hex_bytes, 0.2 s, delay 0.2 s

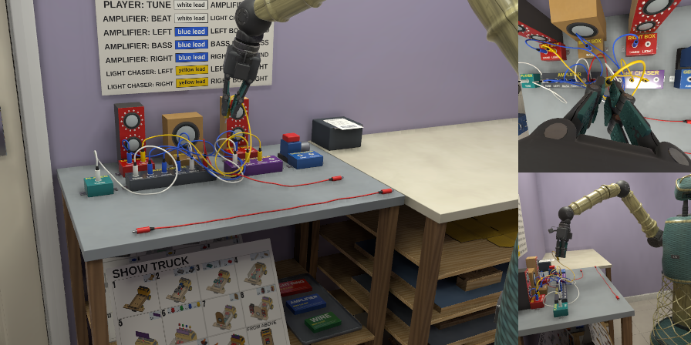R -65 316 1347, -24 96 14, 97 22 11, 11. Base. Camera 503, 1 34 94, 100 -3 0

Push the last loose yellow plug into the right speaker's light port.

943944854798909697FFA800800800
